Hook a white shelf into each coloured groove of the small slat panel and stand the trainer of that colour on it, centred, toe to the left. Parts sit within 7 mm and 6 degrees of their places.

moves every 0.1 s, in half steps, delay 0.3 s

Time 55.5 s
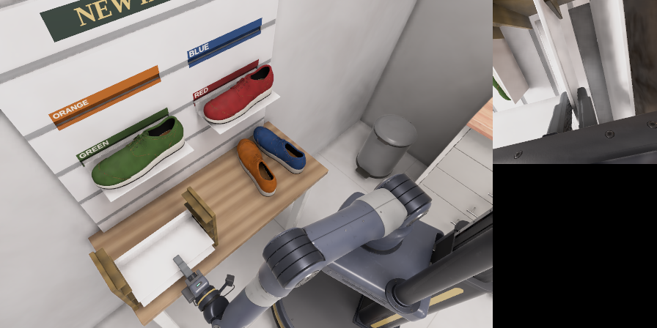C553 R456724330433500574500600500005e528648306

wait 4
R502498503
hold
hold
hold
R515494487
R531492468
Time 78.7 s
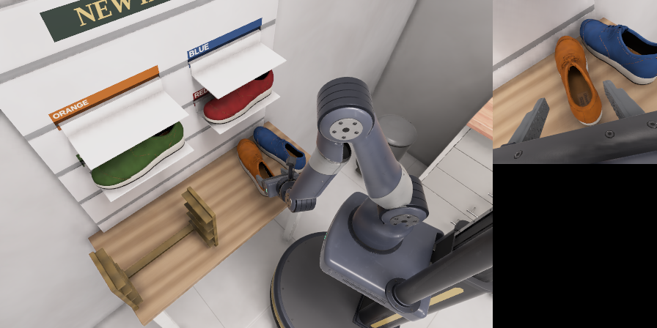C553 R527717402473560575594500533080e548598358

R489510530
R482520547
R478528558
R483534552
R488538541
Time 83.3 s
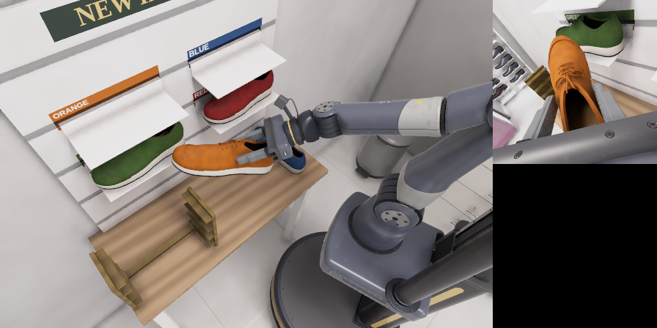C553 R495646372410541485488510599054e611578348

R424424501504478499500
R421430507506478498500
R417436515508480497500
R415442519508480497500
R410448523508478497500
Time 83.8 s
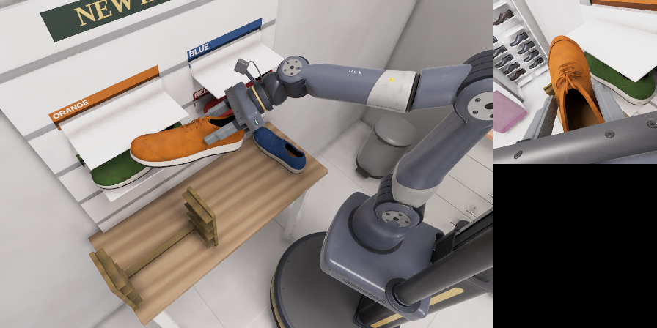C553 R475625370417545466465505593054e595579356

R411456527509478496500
R422476532511480495500
R437496536508482494500
R457510533503490498500
R474518526
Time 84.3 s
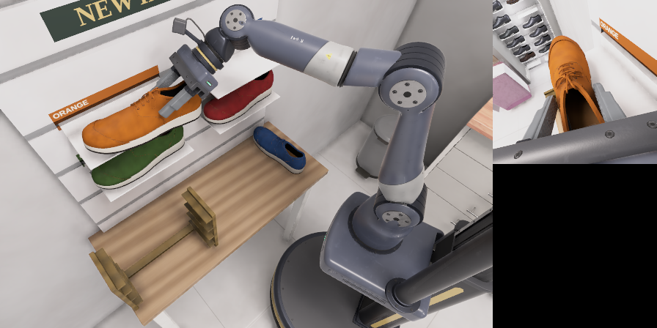C553 R451613376430554454446500584054e566588369

R492508513
R499500506
R503496500500500503500
hold
hold
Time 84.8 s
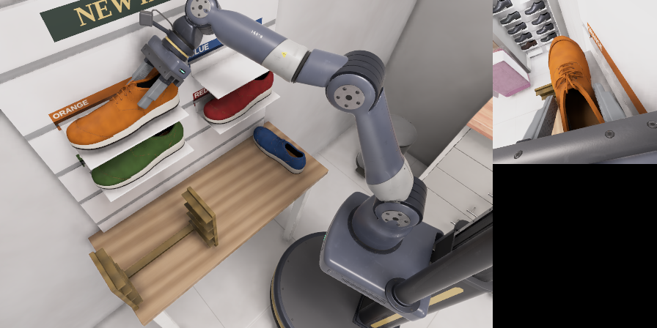C553 R442617382434557451440499580054e556595375

hold
hold
hold
R504496499
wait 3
R497506502502500499500
R491518504
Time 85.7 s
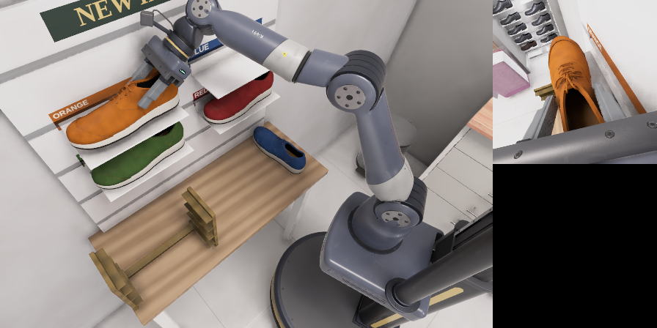C553 R442617382434557451440499580054e557595375

R492522503500500497500
R500516503
R503506500
R503500500
hold
hold
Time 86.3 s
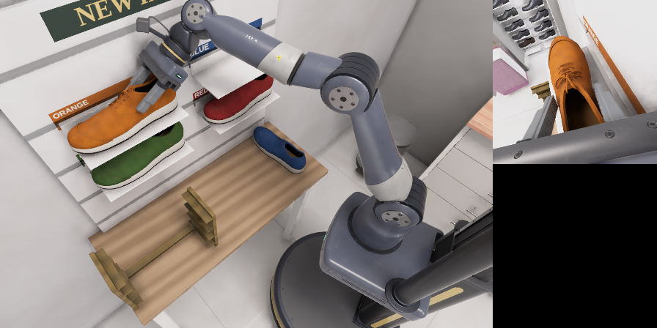C553 R440622383435559452440499580054e555597375

R503498500500500500521
hold
hold
hold
hold
hold
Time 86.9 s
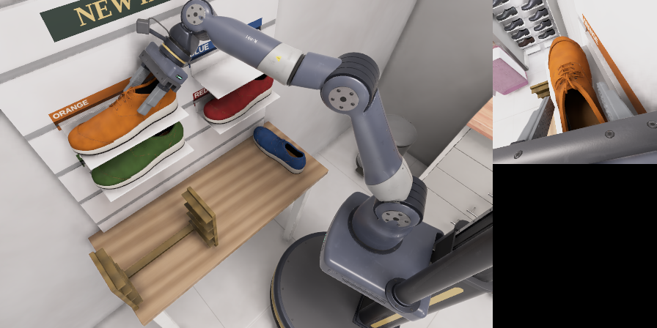C553 R440622383435559452440499580073e554597375

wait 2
R512480506
R525462514
R536444523501502502500
R547436528501508504500
R566444529499518508500
R582462527498528511505
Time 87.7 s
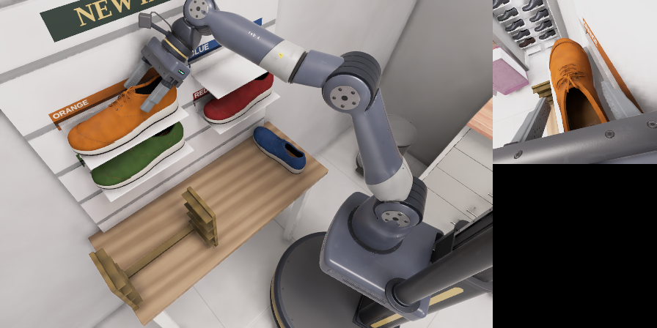C553 R443617385435559452440499580075e557595376

R594486524500530510500
R598510523500530510500
R596530520499528508500
R595546515499528506500
R588558513498526504500
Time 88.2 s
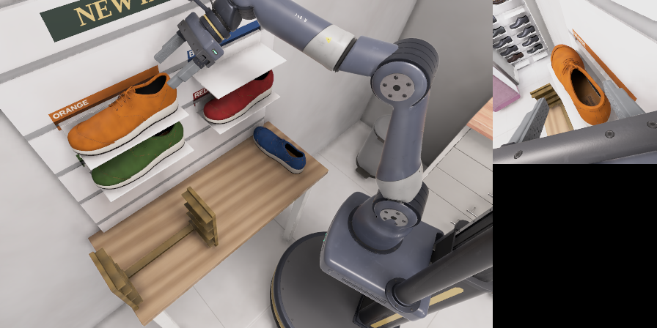C553 R463607392421552467459496591080e583582365

R583562512498524504500
R580568511497522502500
R578572513497522502500
R573576516497524502500
R568578520497524500500
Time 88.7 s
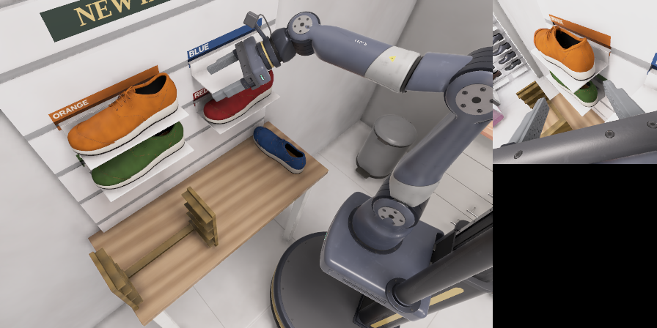C553 R487621397412546488484496599080e605578351

R566582524497524500500
R562582527497524500500
R560586528496524498500
R557586528496524498500
R558588529496526498500
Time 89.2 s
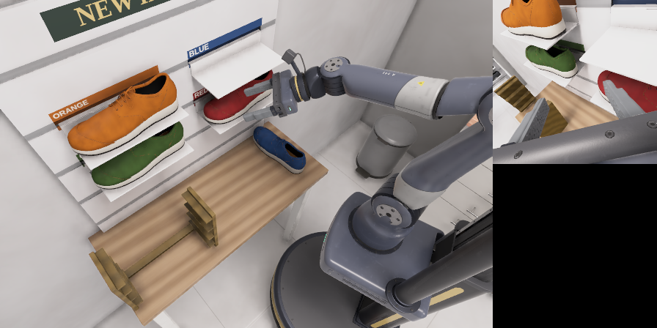C553 R506642403411544506507499600080e611579344

R557584531495526496500
R558584532494526495500
R558586532495526494500
R558586529495526494500
R558586529495528494500
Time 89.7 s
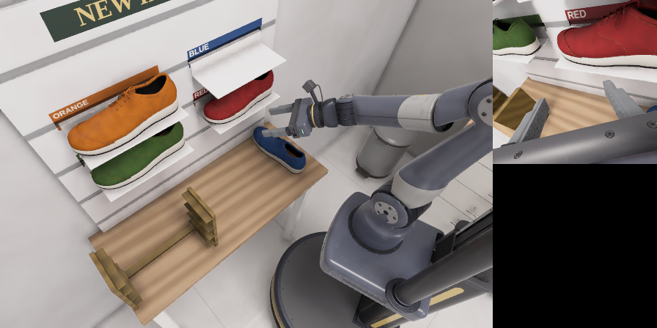C553 R522666411415547526530503595080e605578350

R558584529495528494500
R560584528495528494500
R560586528497530492500
R560586528496532491500
R560584525496532491500
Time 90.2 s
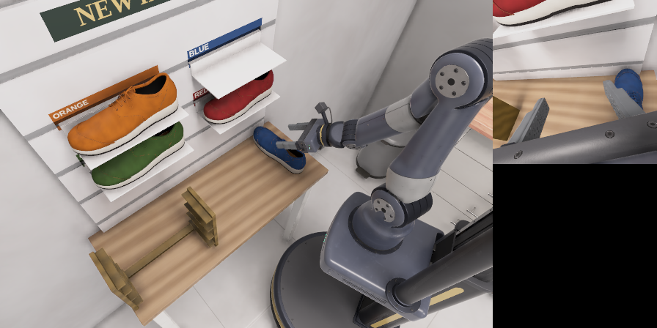C553 R538690420427553544554505584080e594581371

R557578521499530491500
R545562514500524493500
R531542509499516496500
R515520504500508497500
hold
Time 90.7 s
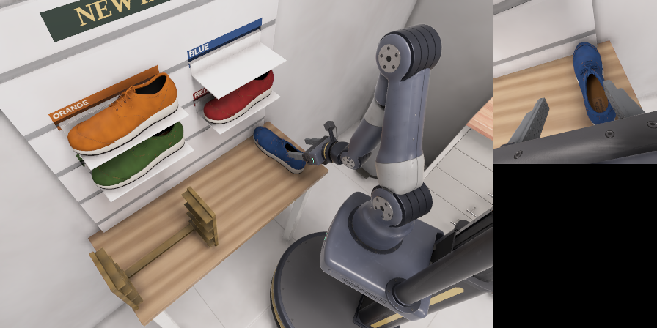C553 R554713427447559560576501565080e582596400

hold
hold
hold
hold
R498500501
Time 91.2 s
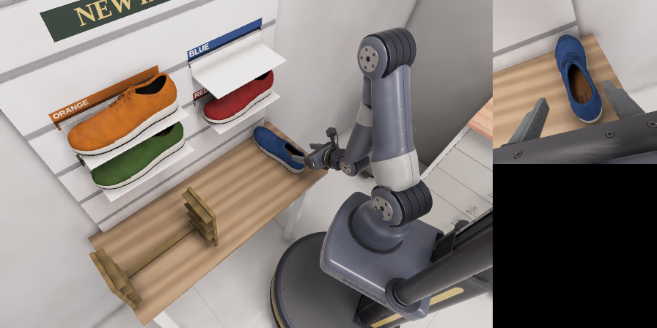C553 R557717428451560563579500561080e580599403

R496500501
R497500500
hold
hold
R492506513
R481512528
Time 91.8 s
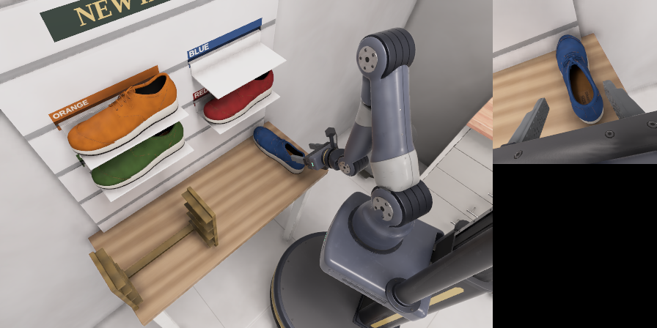C553 R556717428451560563579500561080e580599403

R470520544
R463526551501502502500
R467534546
R474540536
R480540527
R482538523
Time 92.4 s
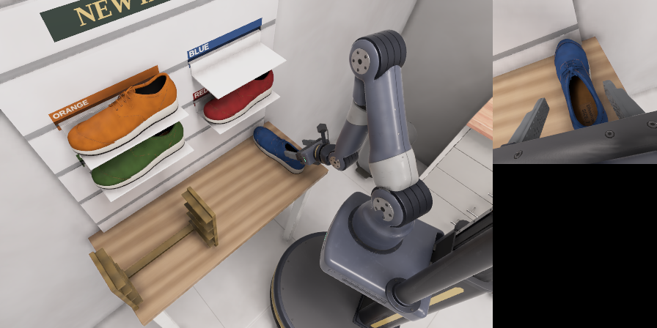C553 R549723438451560564580500560080e574605408

R487532519
R491526514
R496514508
hold
hold
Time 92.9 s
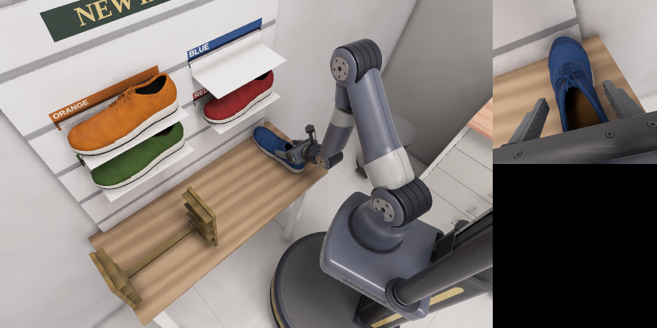C553 R544733445451560564580500560080e569615415

R502500499500500500466
hold
hold
hold
R500498500
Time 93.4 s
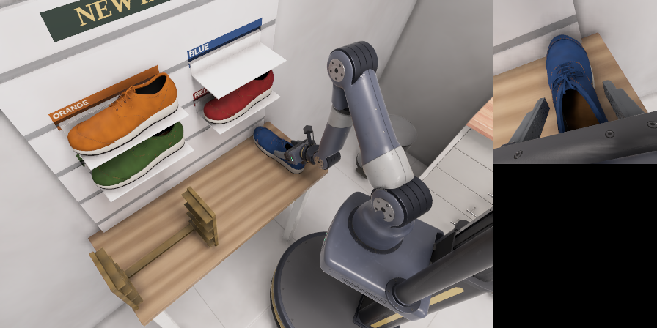C553 R544734446451560564580500560070e569615415

hold
hold
hold
R504478495500500500490
R506456491500498500500
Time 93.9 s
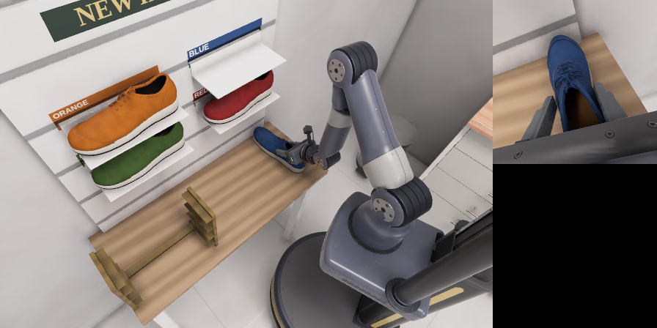C553 R544734446452560564580500560055e569615415

R507438485500486503500
R508428477499474506500
R509426469499468506500
R509426461501466504500
R508426457502464506500
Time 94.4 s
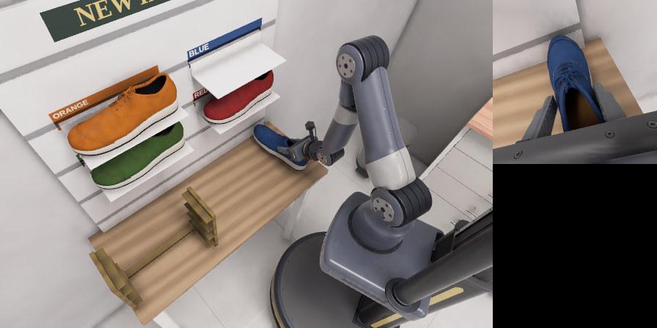C553 R544724443447560559575502566055e578603408

R507426455502464506500
R506426454501464504500
R506424454501464504500
R506422454501464504500
R504418455501464504500
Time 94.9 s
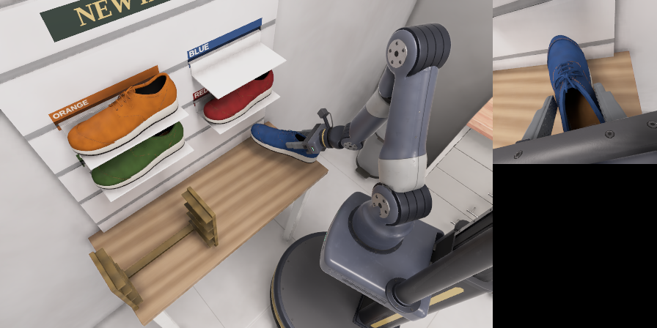C553 R547705432428558538549504587055e596587389

R501412457501464504500
R498408460501466504500
R494402467501466504500
R488398479501466504500
R482396488500468503500
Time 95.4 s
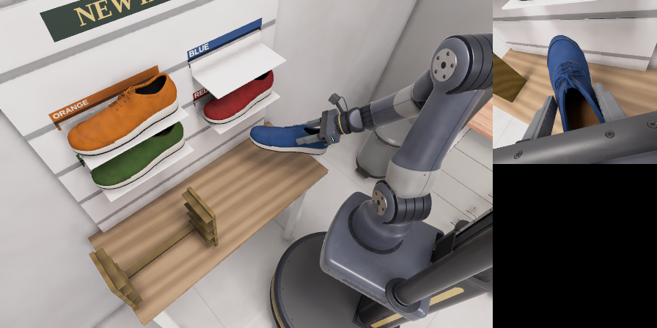C553 R548682419418556511516505599055e603579364

R475394496498472504500
R471394504499474506500
R469398508501474504500
R467402512501476504500
R463404517501476504500
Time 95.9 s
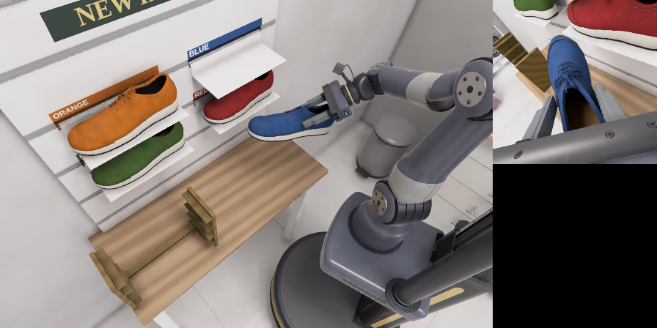C553 R543654415417554486487505599055e604578352

R459408525501478504500
R452414532502478503500
R445424540504480502500
R440432546503480500500
R434444552503480500500
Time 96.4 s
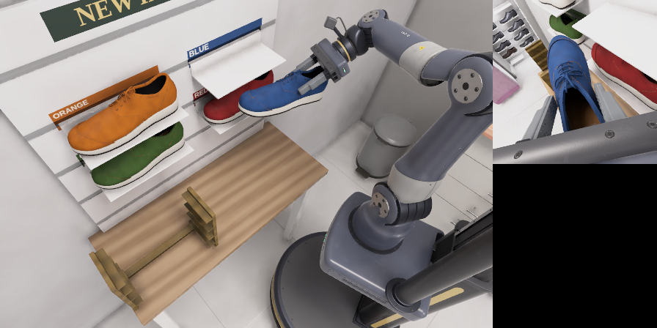C553 R533628419422553468464503593055e602579361

R433456558504480502500
R436478559504482502500
R445498554504484499500
R460514541
R474520526501498502500
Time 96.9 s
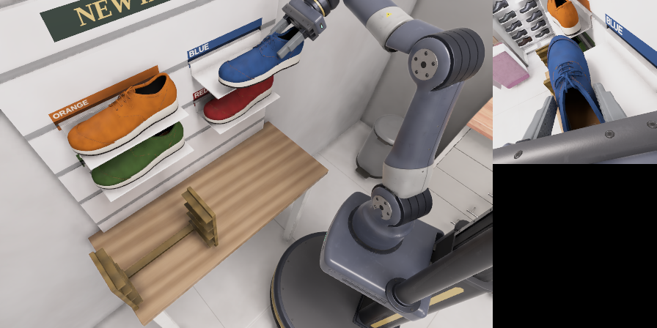C553 R516614433431556454445501584055e590586385

R489512513
R500502503
hold
hold
hold
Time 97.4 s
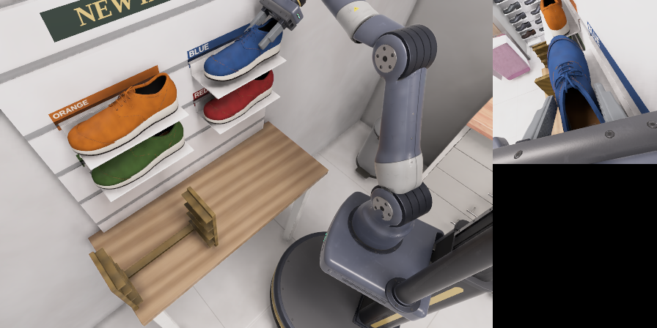C553 R507618441434557451441500581055e584591394

R502498499498500501500
R497504500
R488514504502500499500
R486518505504502499500
R491520501
R499514498500500500500
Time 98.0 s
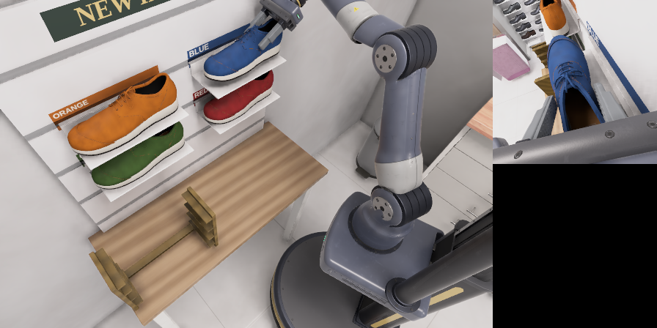C553 R507619441434557451441500581055e583592394

hold
hold
R502502499500500500521
hold
hold
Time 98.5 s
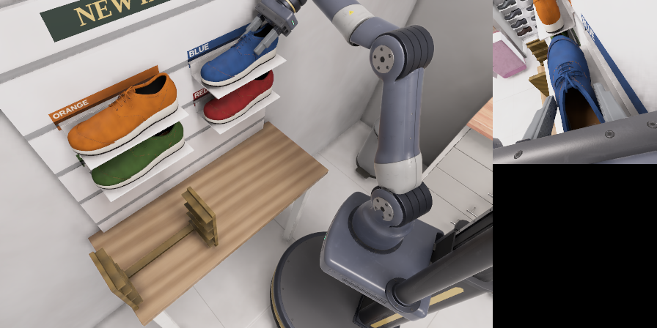C553 R505622442434559453441499581055e583592394

hold
hold
hold
hold
hold
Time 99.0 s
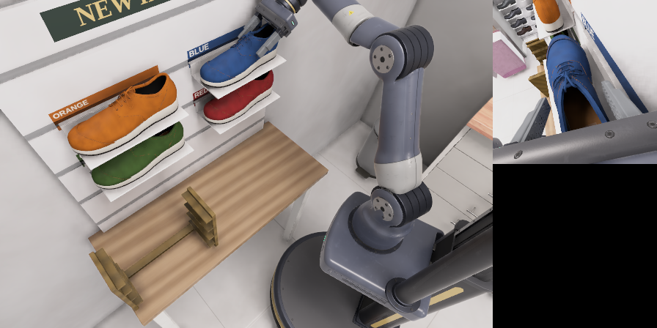C553 R505623442434559453441499581076e583592394

hold
R503498498
hold
R502498499
hold
R503496500
R511484505
R520468510
R528454514500502500500
R535448511500504500500
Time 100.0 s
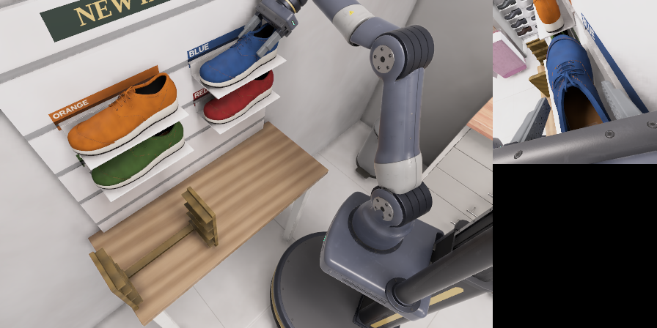C553 R505622442434559453441499581076e583592394

R542458487500508500500
R548472460498514501500
R551482441500520500500
R554486431500524500500
R554488429500524500500
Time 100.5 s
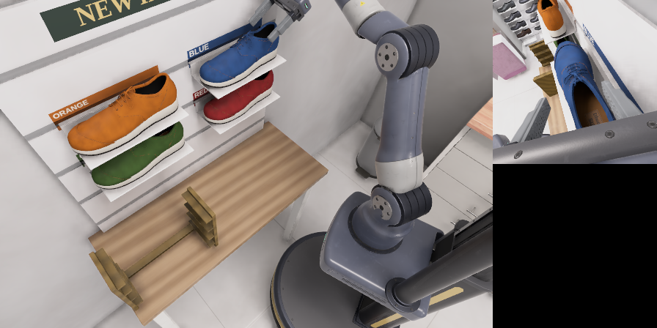C553 R514611442432559456445499584076e589587388

R549490435502522499500
R538492450500518497500
R525496467499510498500
R514498485500504500500
hold
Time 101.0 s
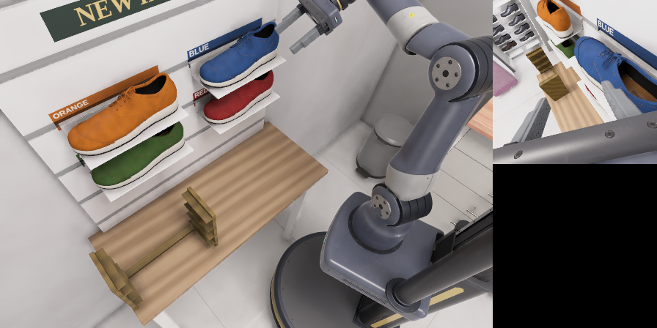C553 R528608425424559472465499594076e602579360

hold
hold
hold
R500500500
R498500501
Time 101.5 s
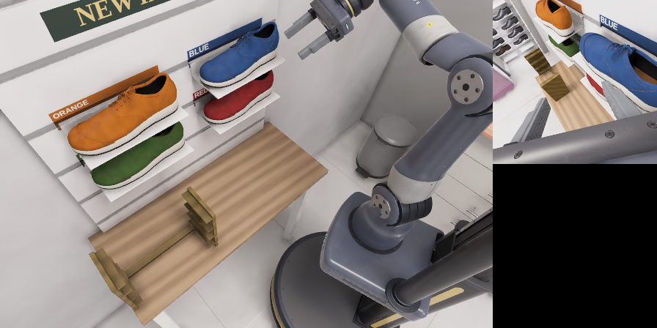C553 R531607422423559475468499595076e603578357

hold
hold
hold
hold
hold
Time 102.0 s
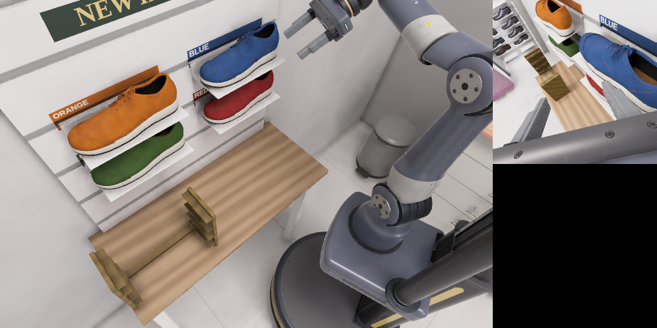C553 R530607422423559475468499595076e603578357

hold
hold
hold
hold
hold
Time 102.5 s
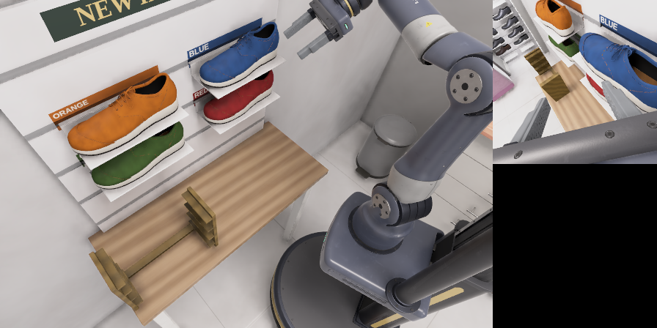C553 R530607422423559475468499595076e603578357

hold
hold
hold
hold
hold
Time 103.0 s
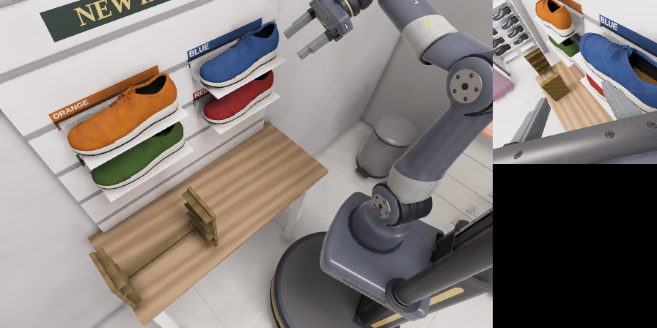C553 R530607422423559475468499595076e603578357

done
